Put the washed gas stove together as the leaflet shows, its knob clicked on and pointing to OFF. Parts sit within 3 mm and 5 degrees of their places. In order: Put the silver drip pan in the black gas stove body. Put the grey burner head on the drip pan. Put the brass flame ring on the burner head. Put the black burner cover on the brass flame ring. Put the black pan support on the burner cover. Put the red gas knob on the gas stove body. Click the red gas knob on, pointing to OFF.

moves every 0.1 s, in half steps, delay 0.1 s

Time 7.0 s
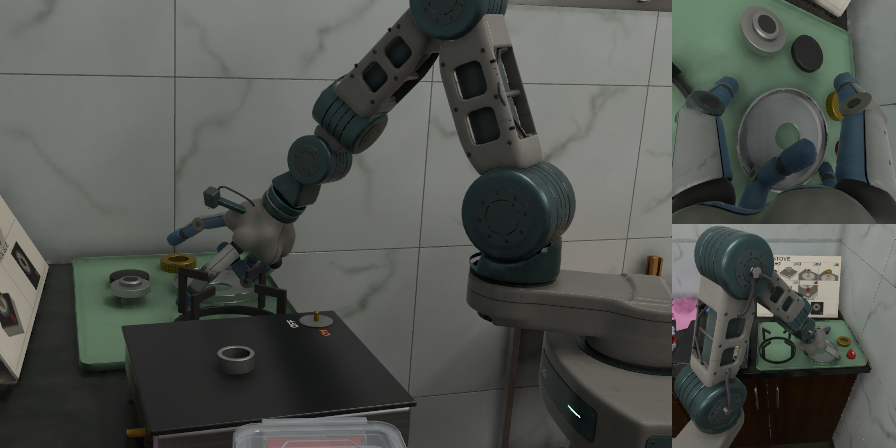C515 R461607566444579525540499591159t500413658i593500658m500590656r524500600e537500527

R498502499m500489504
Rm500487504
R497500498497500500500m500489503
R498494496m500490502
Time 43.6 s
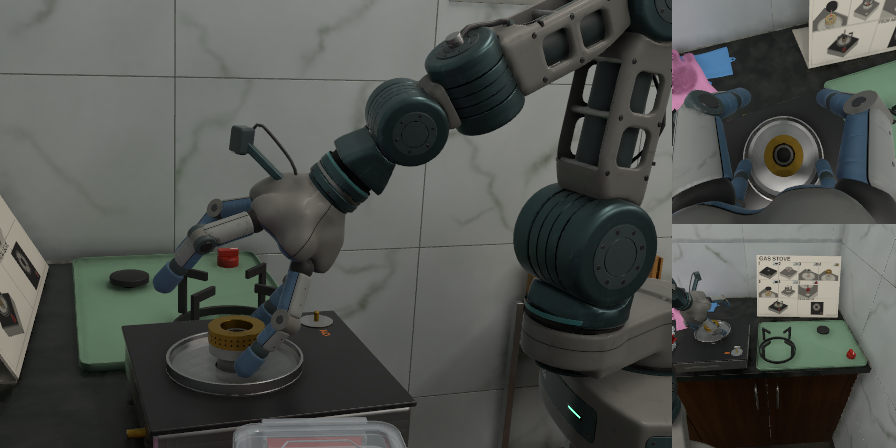C515 R473575462431572502554549569132t500430657i569500657m500582657r418500657e577495482

Rm500491500r510500500
Rt500506500i495500500m500495500r505500500
R500494500m500488500r512500500
R499486502502500501500t500506500i495500500m500488500r512500500
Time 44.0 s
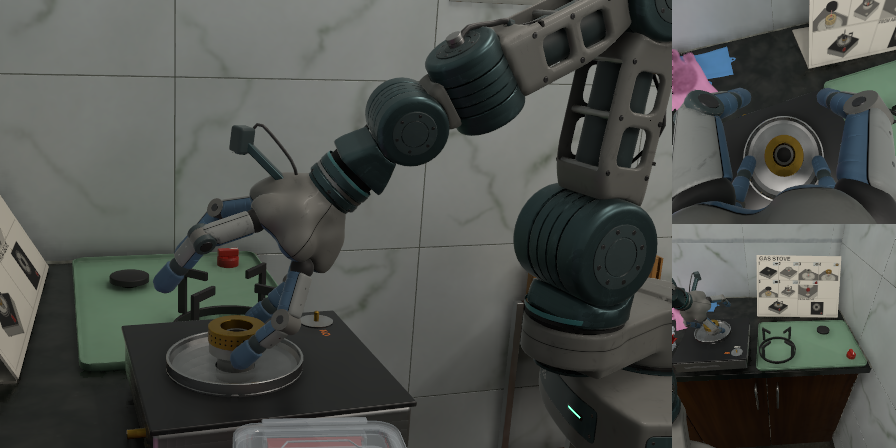C515 R473575462431572502554549569120t500434657i566500657m500573657r427500658e578495482

R495470509501502506500t500506500i495500500m500488500r512500500
R492454519500502510500i495500500m500495500r505500500
R483444538501502516500i495500500m500495500r505500500
R474444556501504521500t500503500i496500500m500496500r504500500
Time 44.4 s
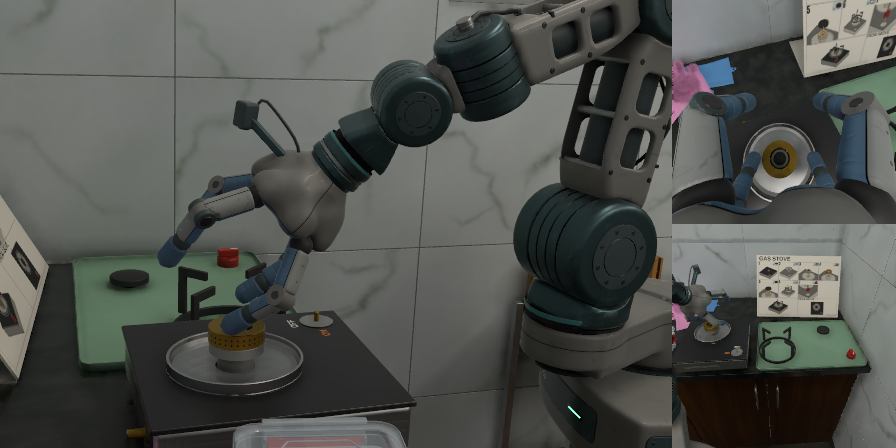C515 R471566466426567503551552568104t500440657i561500657m500562657r437500658e582496484

R466452573502506520500t500509499i488500499m500487499r513500499
R461462586501506516500t500503500i496500500m500496500r504500500
R456472595500506510500t500498500i501500500m500501500r499500500
R454482601501506506500t500495501
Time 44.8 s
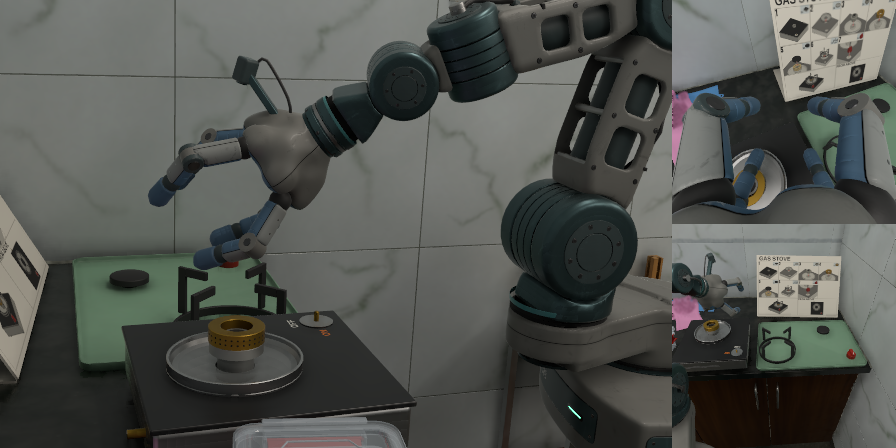C515 R462557484419558507548557567093t500444657i555500657m500556657r444500657e583497488

R454490601500506503500r497500500
R454496601499506502500
R454500601500506500500
R455504600500506500500
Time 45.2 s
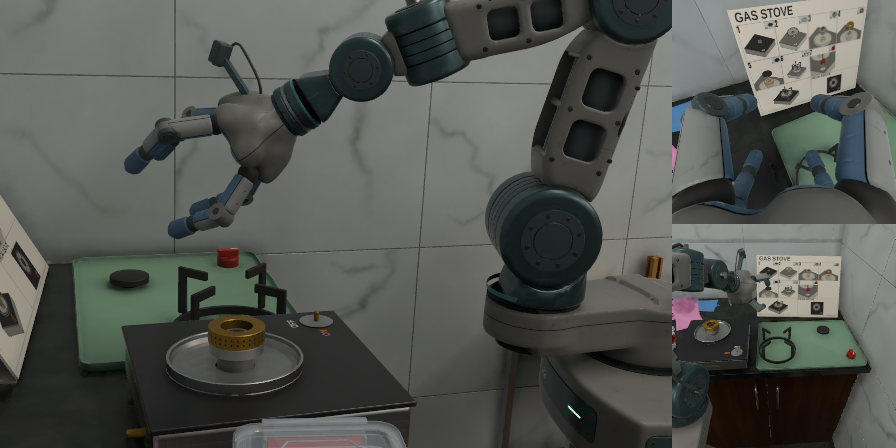C515 R453556506419558511550558565099t500441658i559500657m500559657r441500657e574496493

R454508598
R454510601499506502500
R454516601499506502500
R454518598502506501500
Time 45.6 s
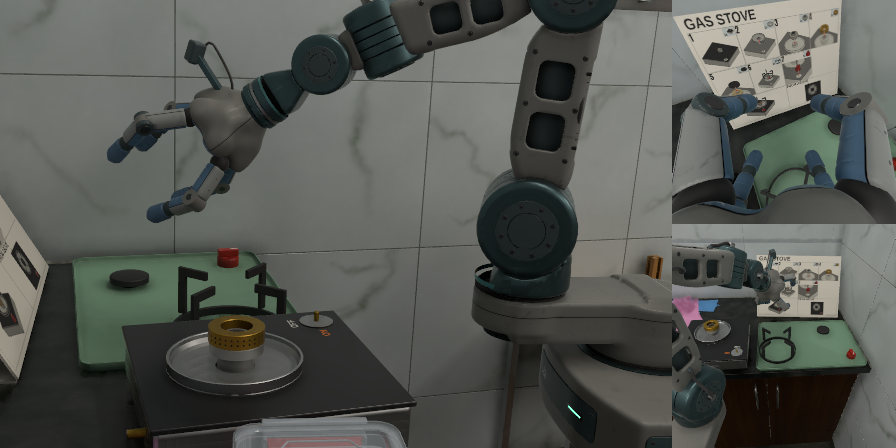C515 R443558527420558514553558562099t500441658i559500657m500559657r441500657e560495501

R454522598502506501500
R455526597500506500500
R456532595499506502500
R457538594500506503500
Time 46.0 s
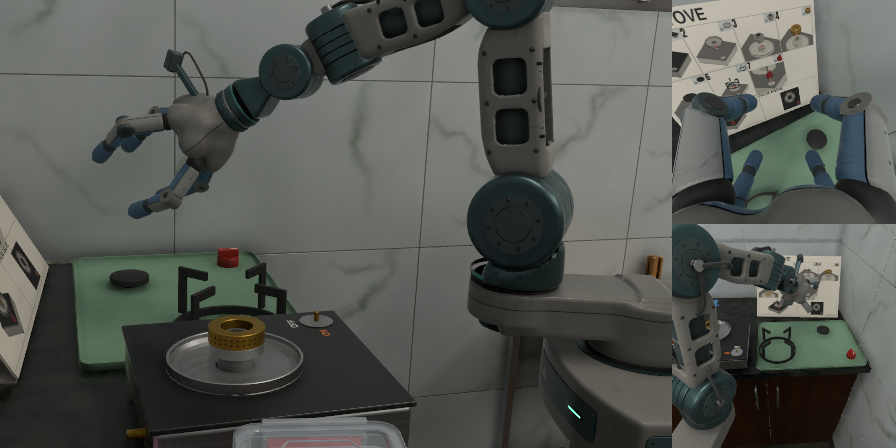C515 R433564548420558518555558560099t500441658i559500657m500559657r441500657e546496513

R460546588502506501500
R462554582500504500500
R468562567500504497500
R475566552498504496500
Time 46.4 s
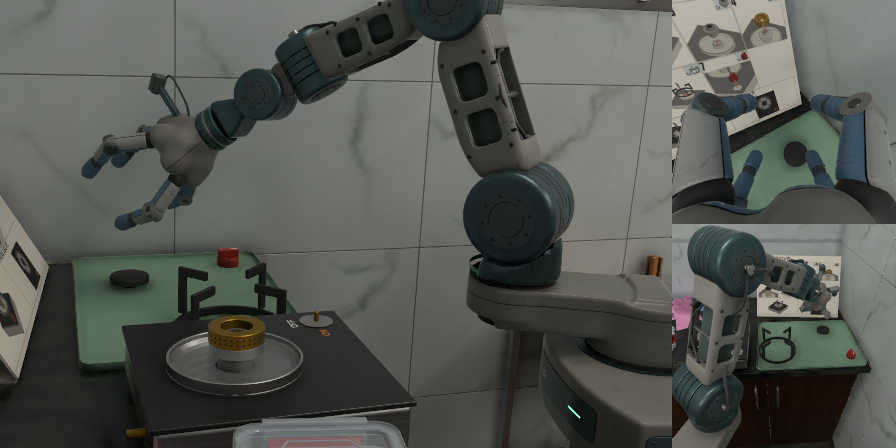C515 R425575566422559521558557558099t500441658i559500657m500559657r441500657e533502526

R484560531499502494500
R491548515499500494500
R496530505
R500516500
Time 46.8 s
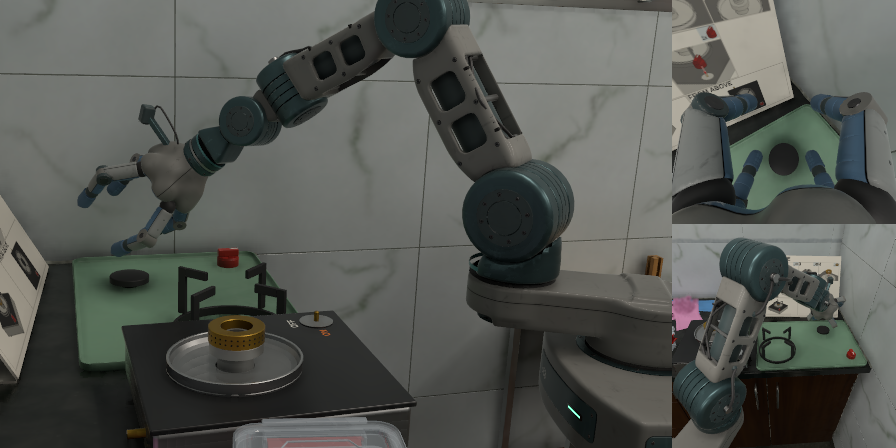C515 R423586571424562521561556557099t500441658i559500657m500559657r441500657e526506531

R500506500
R500502500
hold
hold
R501510498
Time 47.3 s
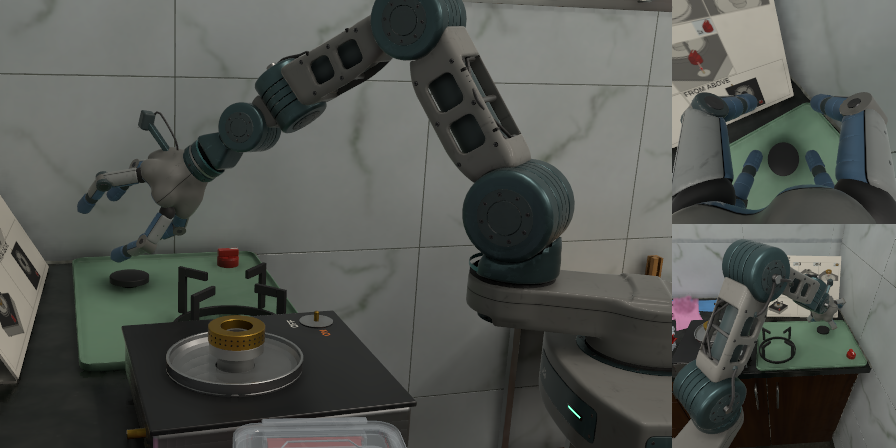C515 R423587571424562521560556557099t500441658i559500657m500559657r441500657e526506531

R500520500
R500536500
R500546500
R500544500
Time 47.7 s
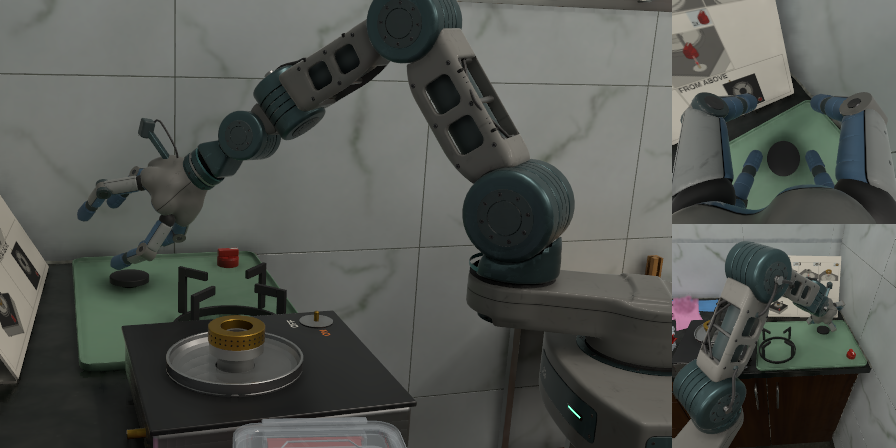C515 R423592571424562521561556557099t500441658i559500657m500559657r441500657e523509533

R500534500
R500520500
R500510500
hold
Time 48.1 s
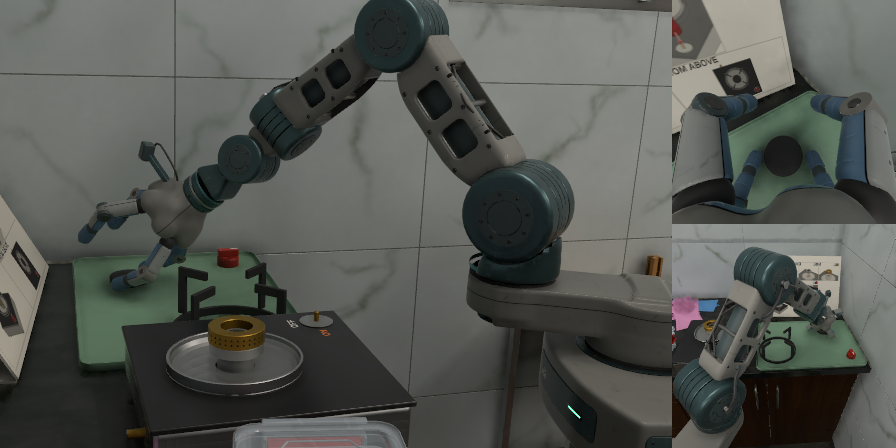C515 R423599571424562521561556557099t500441658i559500657m500559657r441500657e521511534

hold
hold
R500502500t500512500i488500500m500488500r512500500
R500506500t500504500i494500500m500494500r506500500
R500506500t500512498i482500497m500482497r518500497
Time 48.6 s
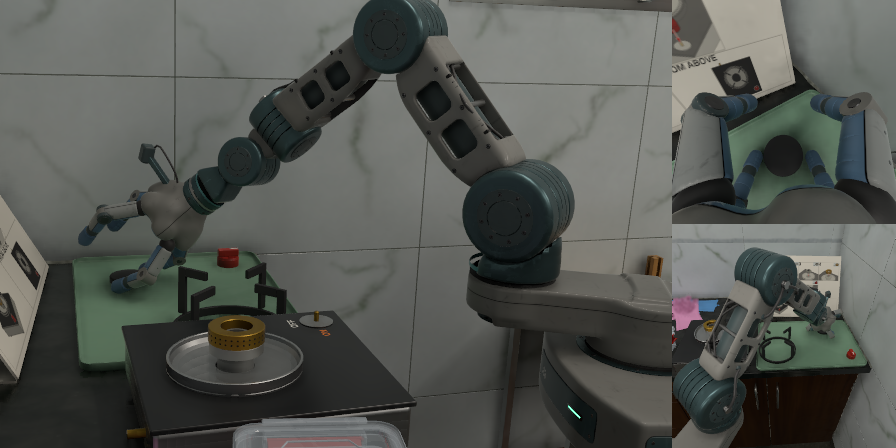C515 R423599571424562521561556557090t500446658i554500657m500555658r445500658e521511534

Rt500518495i471500492m500470492r530500492
Rt500524493i464500488m500463488r538500488
Rt500516495i475500491m500466489r534500489
Rt500489504i518500506m500497501r502500501
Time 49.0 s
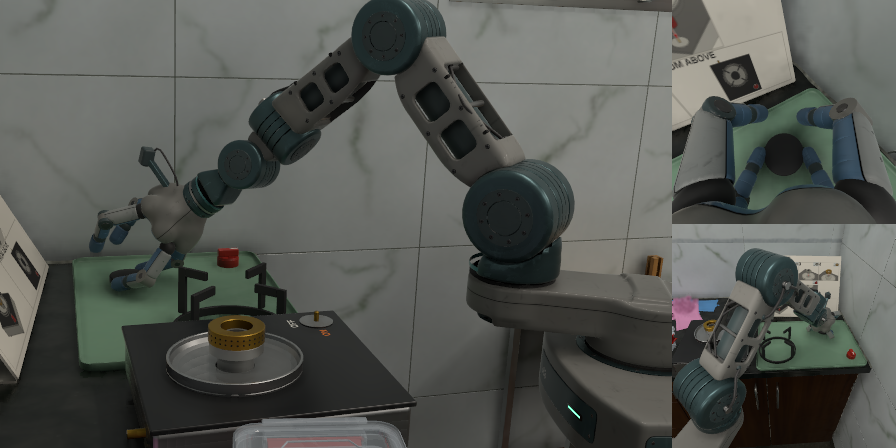C515 R423600571424562521561556557064t500467652i524500650m500549657r451500657e520512534

Rt500484506r502500501
R500500500m500496501r503500501
Rm500494500r506500500
Rm500493500
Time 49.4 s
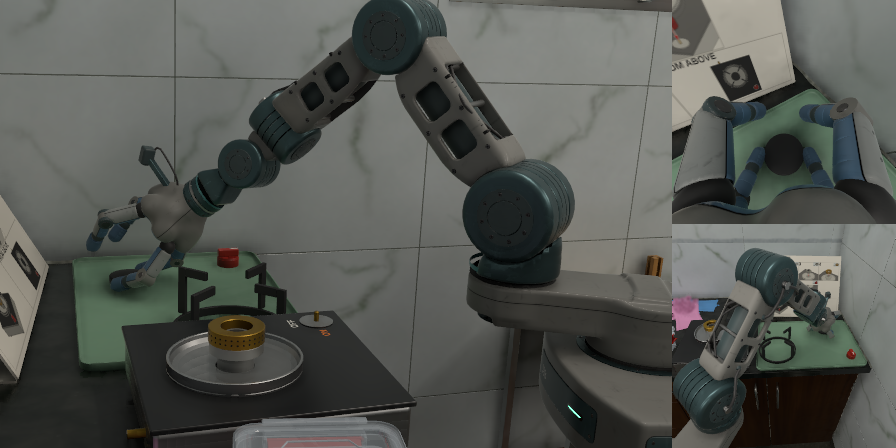C515 R423600571424561521560556557078t500454657i545500657m500551658r449500658e520511534

Rm500492499r507500499
R500500500r508500499
R500498500m500491499
R501488496r509500499
R503472492m500490498r510500498
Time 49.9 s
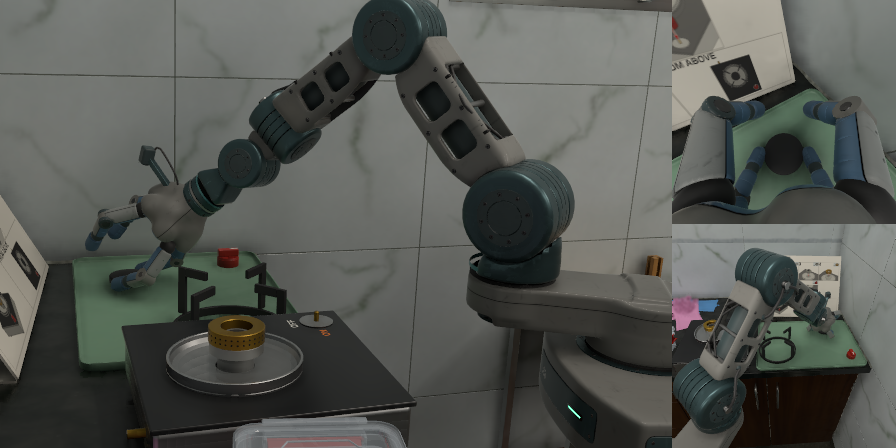C515 R423599571424562521561556557078t500453657i547500658m500551658r449500658e521511534

R509454482m500489498r511500498
R516440467
R523434447m500488498r512500498
R532434433
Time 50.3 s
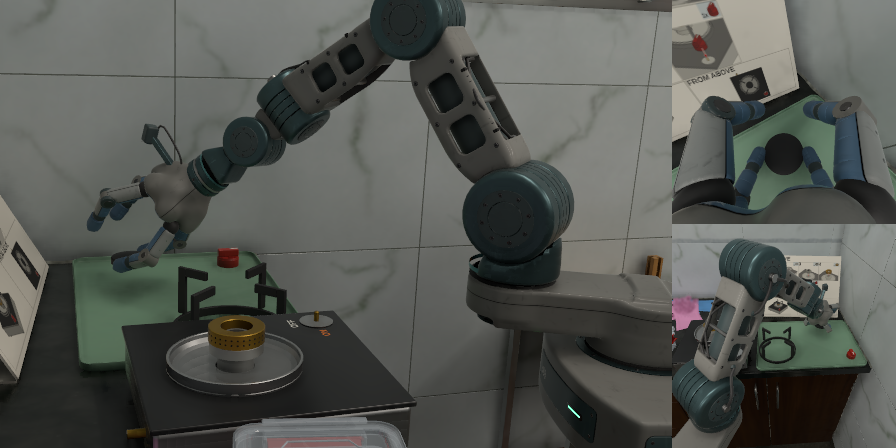C515 R426587564424561521560556557078t500453657i547500658m500550658r449500658e528504526

R536440424m500487497r513500497
R540448420r514500497
R540454412m500486497e565472439
R543460409r515500497
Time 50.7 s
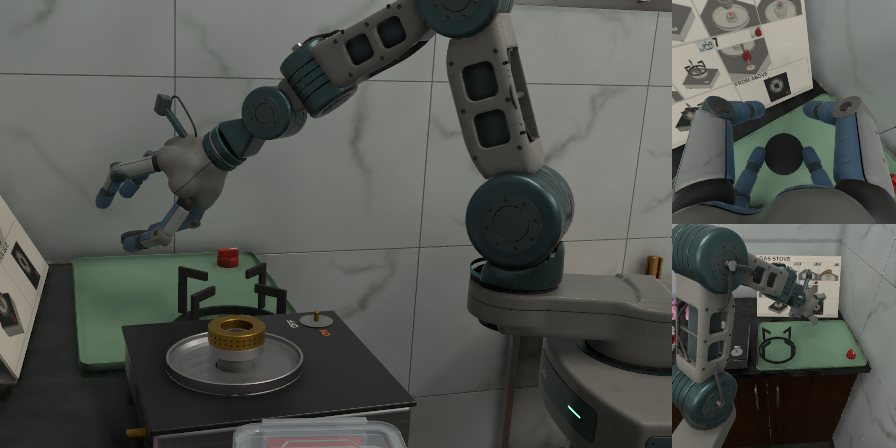C515 R434576546424561521560556557078t500453657i547500658m500550658r450500658e541497513

R544464410m500485497
R544468408r516500497
R544470405m500484497
R545472406m500484496r517500496
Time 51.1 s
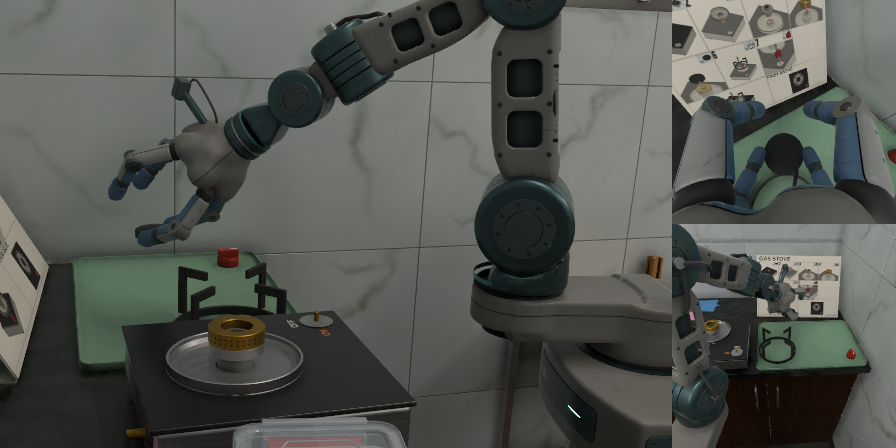C515 R444569527424561521560556557078t500453657i547500658m500550658r450500658e556495500

R545474406m500483496
R547478404r518500496
R545480403m500482496
R545482403r518500496
